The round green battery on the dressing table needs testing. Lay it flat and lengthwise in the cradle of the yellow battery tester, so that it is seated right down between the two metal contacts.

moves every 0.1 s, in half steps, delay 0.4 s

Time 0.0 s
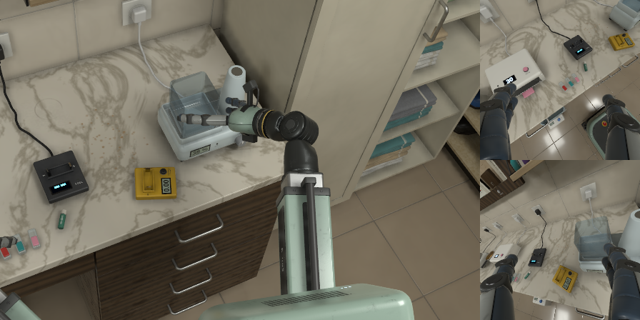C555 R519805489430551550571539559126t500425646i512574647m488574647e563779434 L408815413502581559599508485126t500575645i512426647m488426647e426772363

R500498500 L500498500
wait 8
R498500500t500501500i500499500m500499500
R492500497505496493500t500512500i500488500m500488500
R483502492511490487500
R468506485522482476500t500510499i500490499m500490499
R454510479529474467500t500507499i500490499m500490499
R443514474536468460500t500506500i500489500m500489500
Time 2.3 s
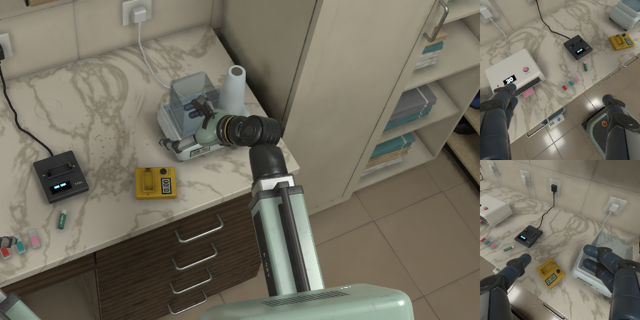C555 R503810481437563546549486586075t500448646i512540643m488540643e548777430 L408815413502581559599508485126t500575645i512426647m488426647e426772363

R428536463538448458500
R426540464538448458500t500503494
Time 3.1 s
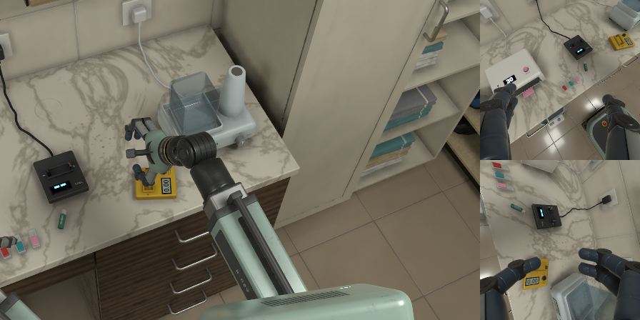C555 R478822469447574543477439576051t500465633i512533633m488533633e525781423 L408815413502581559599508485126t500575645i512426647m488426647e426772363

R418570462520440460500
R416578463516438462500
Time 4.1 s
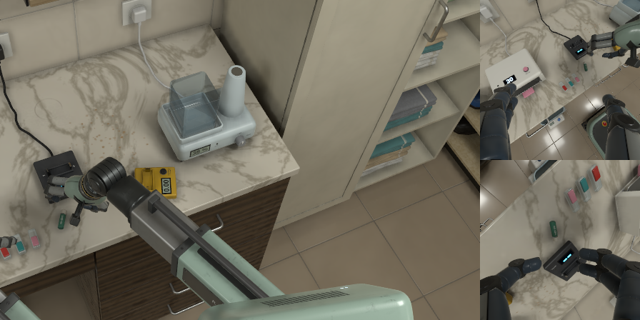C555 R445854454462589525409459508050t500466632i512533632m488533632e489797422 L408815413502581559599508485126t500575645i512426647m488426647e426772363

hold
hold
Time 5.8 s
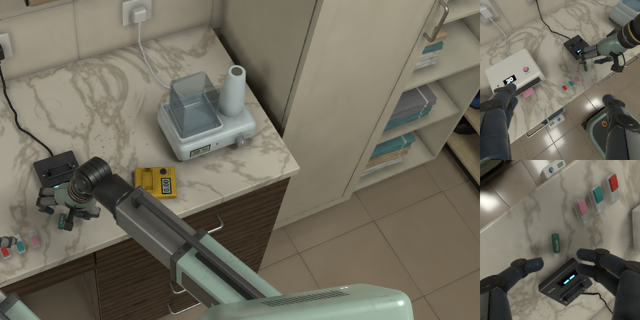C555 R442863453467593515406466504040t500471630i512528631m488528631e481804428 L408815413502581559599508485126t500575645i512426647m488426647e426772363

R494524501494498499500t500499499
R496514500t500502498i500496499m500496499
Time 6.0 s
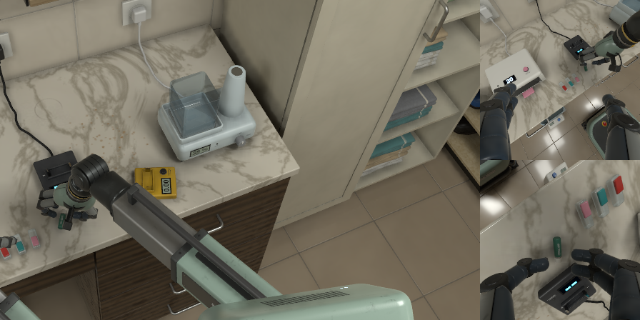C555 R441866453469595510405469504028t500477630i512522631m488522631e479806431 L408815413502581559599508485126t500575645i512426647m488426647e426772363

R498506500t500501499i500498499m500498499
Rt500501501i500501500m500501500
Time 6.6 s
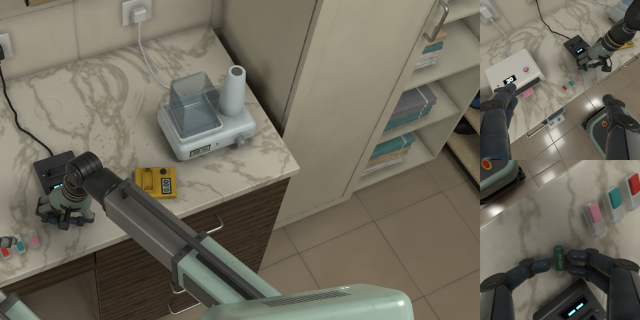C555 R440873453473596501404473503021t500480629i512518630m488518630e475811436 L408815413502581559599508485126t500575645i512426647m488426647e426772363

Ri500495500m500495500
Ri500495500m500495500
Rt500503500i500495500m500495500
Rt500503500i500495500m500495500
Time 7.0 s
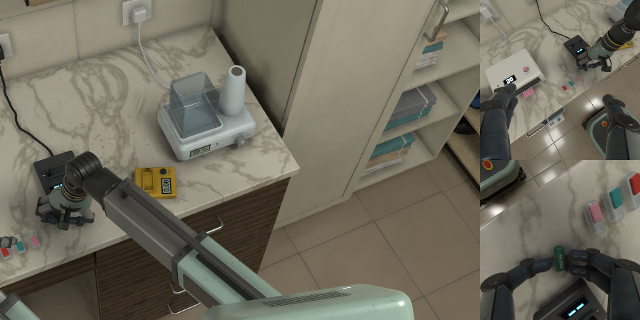C555 R440873453473596501404473503022t500480629i512519630m488519630e475811436 L408815412502581559599508485126t500575645i512426647m488426647e426772363

Ri500495500m500495500
Rt500500499i500499499m500499499
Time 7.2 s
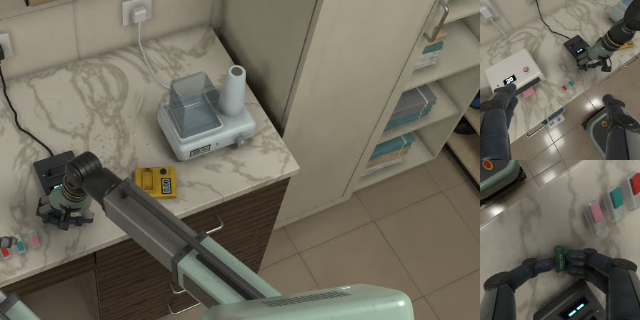C555 R440873453473596501404473503015t500484629i512515630m488515630e475811436 L408815413502581559599508485126t500575645i512426647m488426647e426772363

Rt500502498i500498498m500498498
Rt500503498
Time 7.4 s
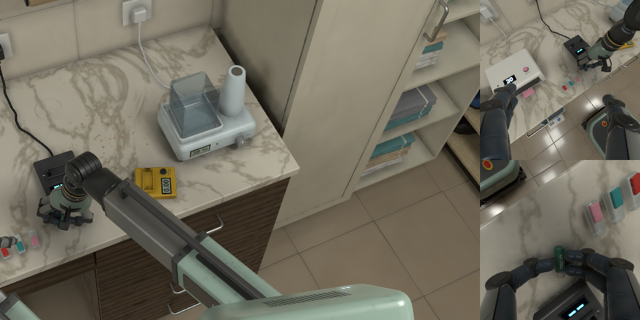C555 R440873453473596501404473503011t500485629i512513631m488513631e475811436 L408815413502581559599508485126t500575645i512426647m488426647e426772363

Rt500505498i500496499m500496499
hold
R500500500t500506498
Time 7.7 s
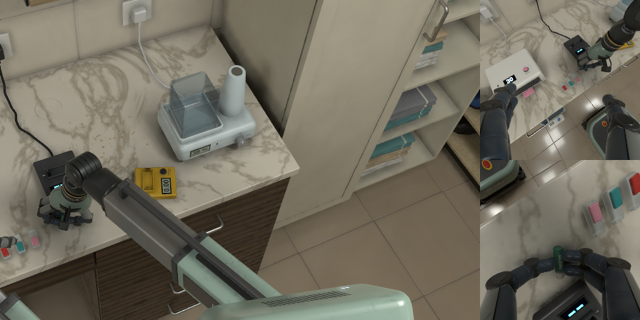C555 R439873453473596501404473503009t500485629i512511631m488511631e475811436 L408815413502581559599508485126t500575645i512426647m488426647e426772363

Rt500506497i500495498m500495498
Rt500507497i500494498m500494498
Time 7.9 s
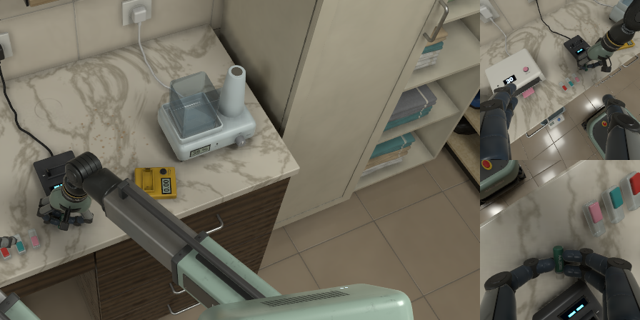C555 R439873453473596501404473503009t500485629i512511630m488511630e475811436 L408815413502581559599508485126t500575645i512426647m488426647e426772363

R500498500t500508496i500494497m500494497
R502490502
R504476504504498502500
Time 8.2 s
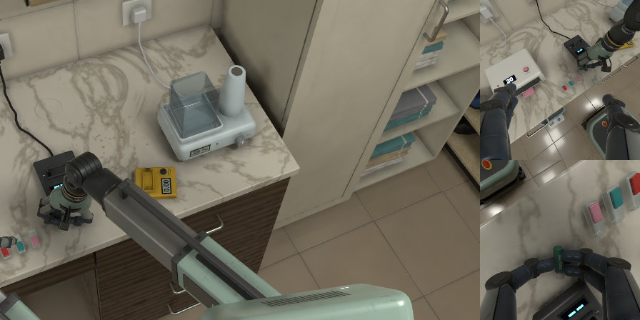C555 R439873453473596501404473503009t500485629i512511630m488511630e475811436 L408815413502581559599508485126t500575645i512426647m488426647e426772363

R517456508510498503500t500509495i500493497m500493497
R530442515521496506500
R553434527529494507500t500510493i500492496m500492496
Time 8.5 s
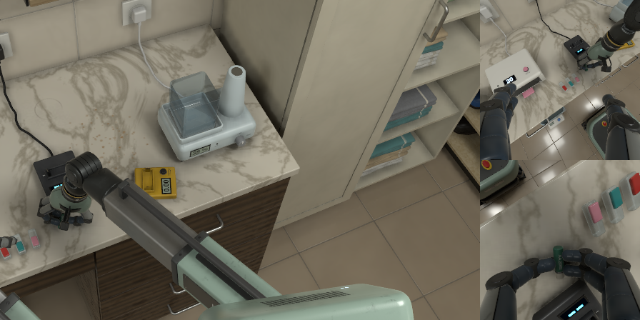C555 R439873453473596501404473503008t500486630i512511630m488511630e475811436 L408815413502581559599508485126t500575645i512426647m488426647e426772363

R574436538535492508500
R592442551531492507500
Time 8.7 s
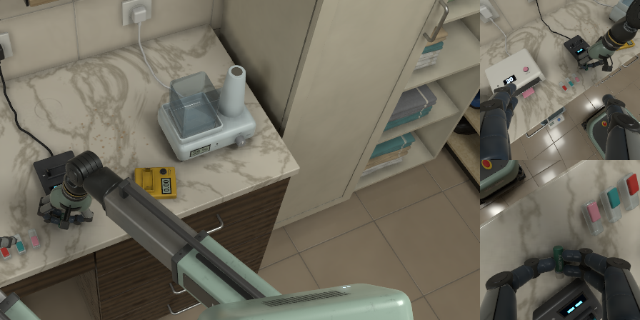C555 R440871453472596502404472502008t500486630i512511630m488511630e475810435 L408815413502581559599508485126t500575645i512426647m488426647e426772363

R601454558523494504500
R605464563508496499500
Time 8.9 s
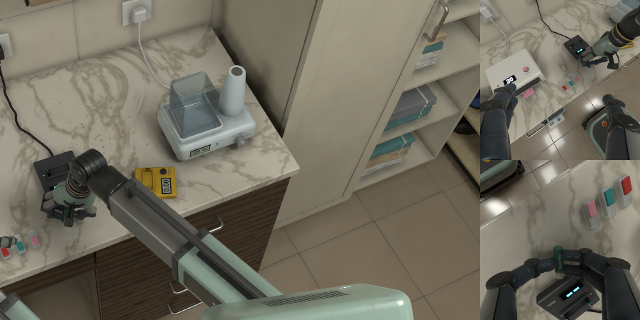C555 R442866455471595508404471499008t500486630i512511631m488511631e478807434 L408815413502581559599508485126t500575645i512426647m488426647e426772363

R605474565494498497500
R603484563479498492500
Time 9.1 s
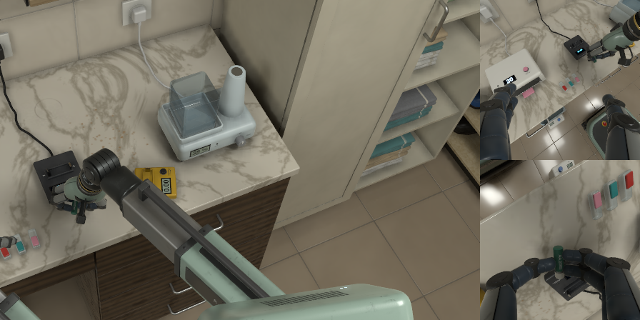C555 R449861458468593516405469494008t500486630i512511631m488511631e484803431 L408815413502581559599508485126t500575645i512426647m488426647e426772363

R595490560468496487500
R582498554460494484500
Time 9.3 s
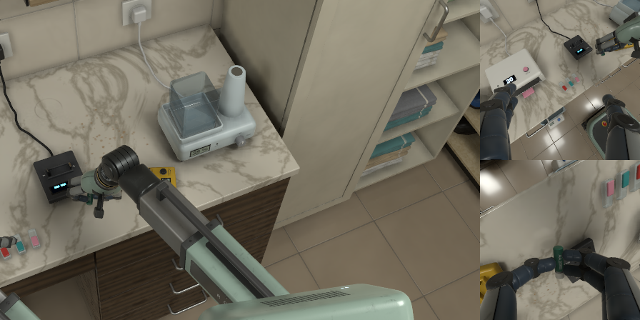C555 R457857463467592522406468490008t500486630i512511631m488511631e493800431 L408815413502581559599508485126t500575645i512426647m488426647e426772363

R569504547458492482500
R557510540458490482500
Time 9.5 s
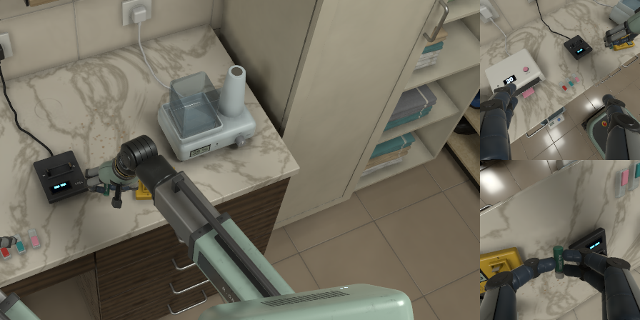C555 R469855470468593517405469491008t500486630i512511631m488511631e503797439 L408815413502581559599508485126t500575645i512426647m488426647e426772363

R548514535460490484500
R537518528465492488500
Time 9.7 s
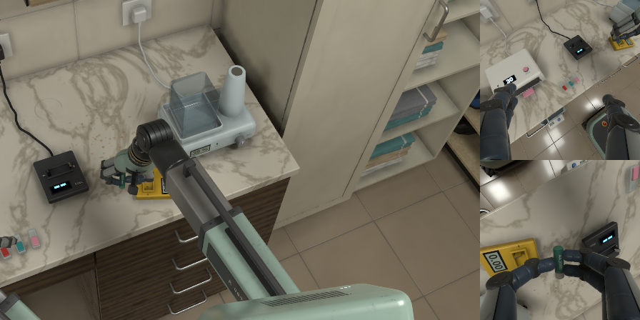C555 R475854473471595510404471492008t500486630i512511631m488511631e505797444 L408815413502581559599508485126t500575645i512426647m488426647e426772363

R528518519473494491500
R517516510483496494500
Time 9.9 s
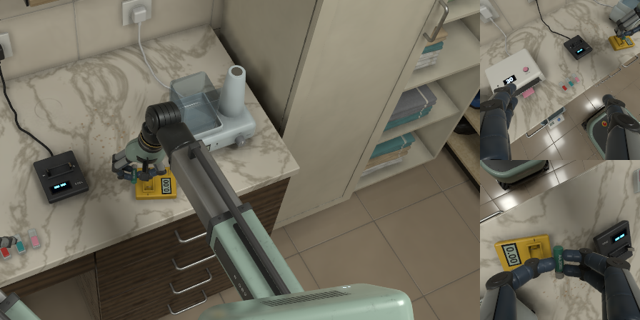C555 R480855477475597497403475493008t500486630i512511631m488511631e508796454 L408815413502581559599508485126t500575645i512426647m488426647e426772363

R511514505491498495500
R504510504
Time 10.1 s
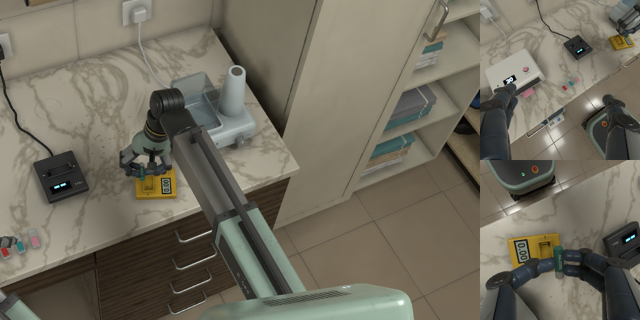C555 R485856479480597485403479493008t500486630i512511631m488511631e508797464 L408815413502581559599508485126t500575645i512426647m488426647e426772363

R502506502498500498500
hold
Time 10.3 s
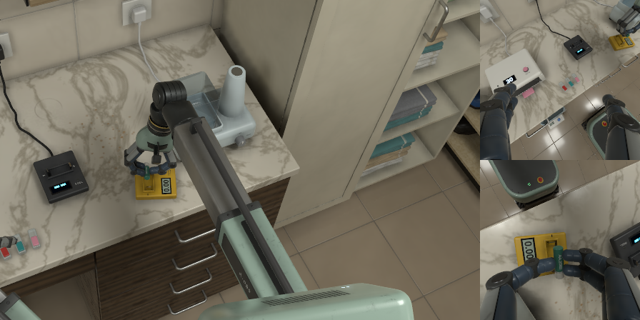C555 R487858481482596477402480493008t500486630i512511631m488511631e509799471 L408815413502581559599508485126t500575645i512426647m488426647e426772363

hold
hold
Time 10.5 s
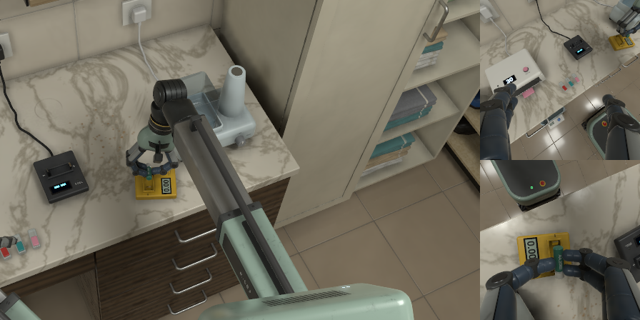C555 R488859481484595475402481493008t500486630i512511631m488511631e509800473 L408815413502581559599508485126t500575645i512426647m488426647e426772363

R498500496
R497504494500498498500
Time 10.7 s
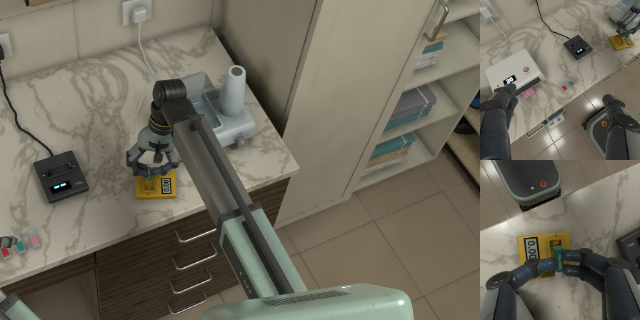C555 R488860481484595475402482493008t500486630i512511631m488511631e508801474 L408815413502581559599508485126t500575645i512426647m488426647e426772363

R497508494500498496500
R500512498
R500512500502500496500
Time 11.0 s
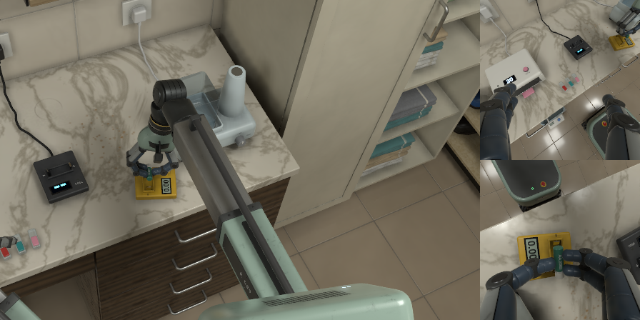C555 R488860481484595474402482493008t500486630i512511631m488511631e508801474 L408815413502581559599508485126t500575645i512426647m488426647e426772363

R500512500
R500510500502500496500
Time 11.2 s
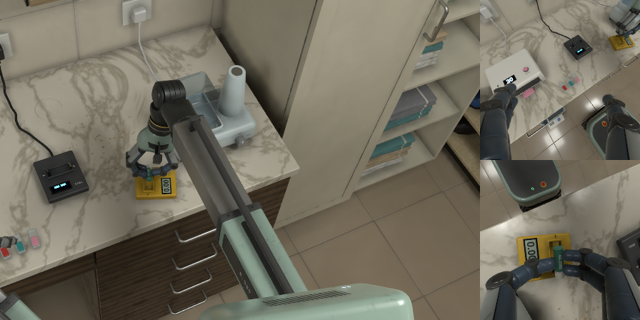C555 R487861480485595474402482493008t500486630i512511631m488511631e508801474 L408815413502581559599508485126t500575645i512426647m488426647e426772363

R500510502
R500510502506498497500
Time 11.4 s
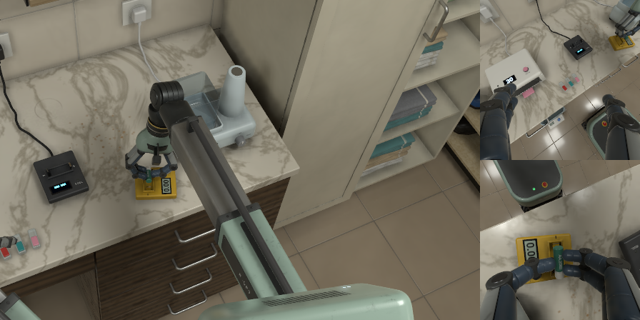C555 R487862480486596474402484492008t500486630i512511631m488511631e507802474 L408815413502581559599508485126t500575645i512426647m488426647e426772363

R500508500510498501500
R500508498516500502500
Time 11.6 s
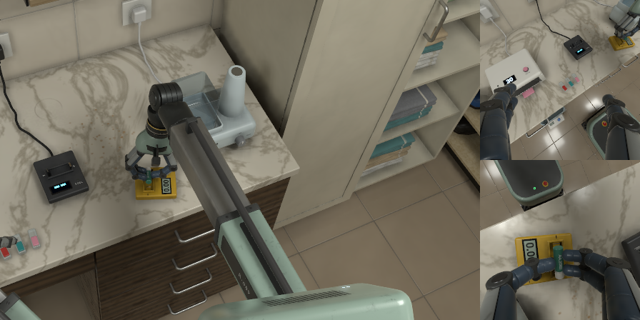C555 R487863480487596475401485492008t500486630i512511631m488511631e507803474 L408815413502581559599508485126t500575645i512426647m488426647e426772363

R500508498523500504500
R500508498524500503500
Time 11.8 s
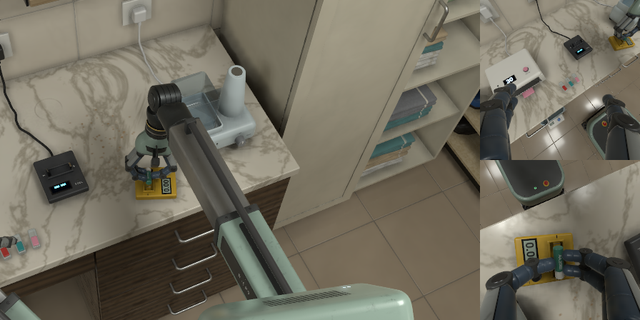C555 R487864481488596475401486492008t500486630i512511631m488511631e506803474 L408815413502581559599508485126t500575645i512426647m488426647e426772363

R502510498524500503500
R502508498522500502500
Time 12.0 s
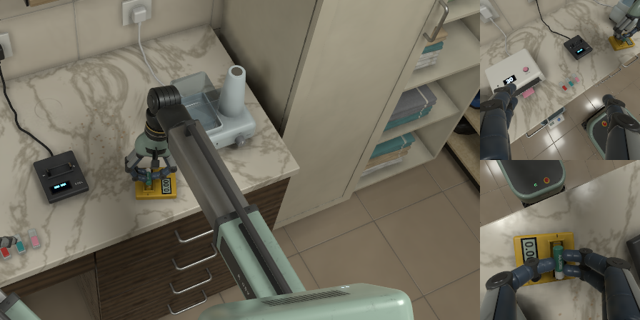C555 R487865481488597478401486491008t500486630i512511631m488511631e506804472 L408815413502581559599508485126t500575645i512426647m488426647e426772363

R502508498518500502500
R500502498512500501500
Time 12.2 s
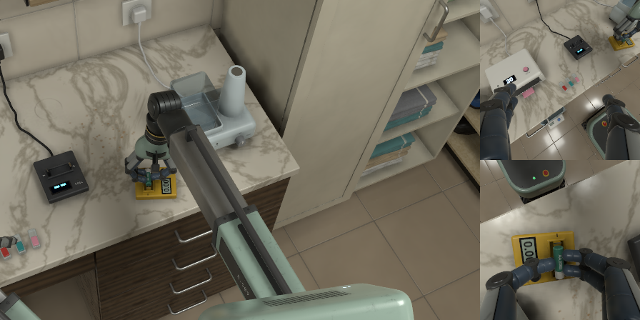C555 R487865481487598484402486490008t500486630i512511631m488511631e507804469 L408815413502581559599508485126t500575645i512426647m488426647e426772363

Rt500511492
hold
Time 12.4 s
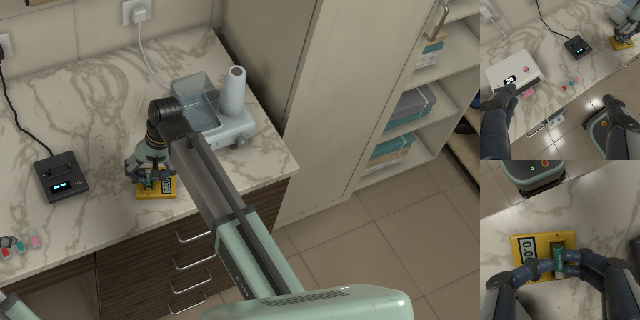C555 R487866481486599491402485489008t500486630i512511631m488511631e507804465 L408815413502581559599508485126t500575645i512426647m488426647e426772363

hold
hold
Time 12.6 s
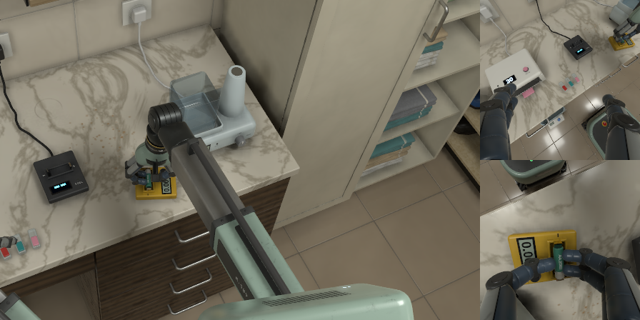C555 R487867481486599497402486488008t500486630i512511631m488511631e508805460 L408815413502581559599508485126t500575645i512426647m488426647e426772363

hold
R500500500
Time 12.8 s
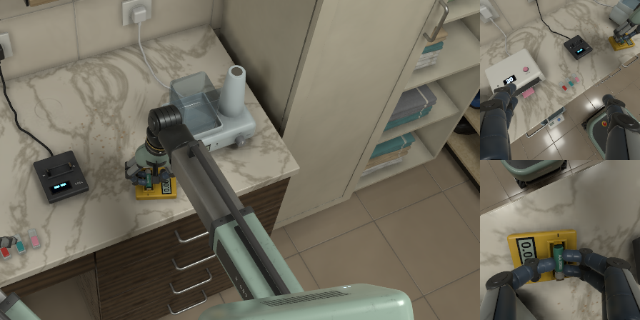C555 R487867481486599498402486488008t500486630i512511631m488511631e508805460 L408815413502581559599508485126t500575645i512426647m488426647e426772363

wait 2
Rt500506496i500496498m500496498
R500498500t500500501i500499500m500499500
Rt500498500i500502500m500502500
Rt500495500i500505500m500505500
R500494500t500490500i500512500m500512500
R500490500t500488500i500514500m500514500
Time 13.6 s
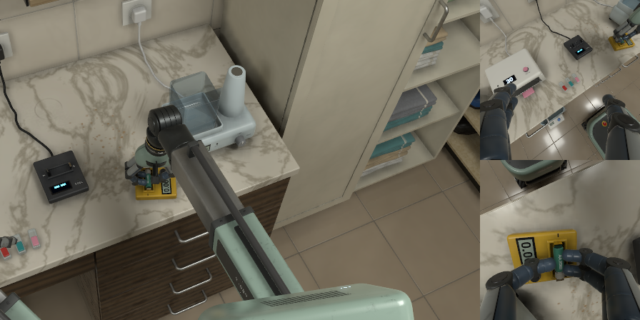C555 R487867481486599498402486488008t500486630i512511631m488511631e508805460 L408815413502581559599508485126t500575645i512426647m488426647e426772363

R508488503t500492500i500510500m500510500
R519488506
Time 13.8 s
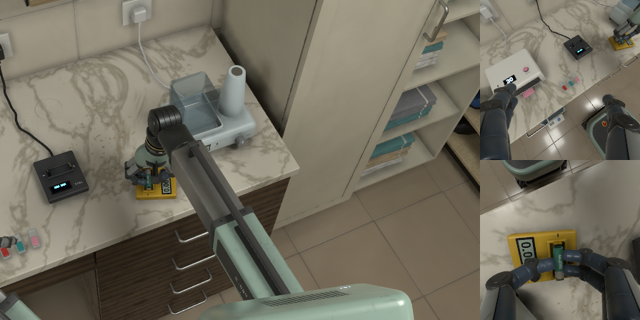C555 R487867481486599498402486488009t500485630i512511631m488511631e508805460 L408815413502581559599508485126t500575645i512426647m488426647e426772363

R527490507
R531492505
